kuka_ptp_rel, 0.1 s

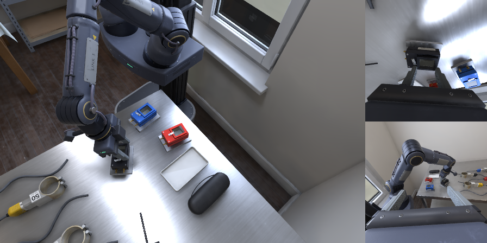R joints -16 13 -13 94 53 88 83, 394 -45 372, -17 93 -32, 98 14 -13, 110. L joints -24 56 -69 83 16 65 -76, 462 401 67, -26 23 -94, -67 -74 0, 47. Torso joints 477. Camera 586 715 712, -43 -34 -84, -69 72 6

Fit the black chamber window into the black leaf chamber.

L: PTP_REL {A1 0.11, A2 0.10, A3 0.11, A4 0.09, A5 0.06, A6 -0.22, A7 0.02}
L: GRIP(42.1)
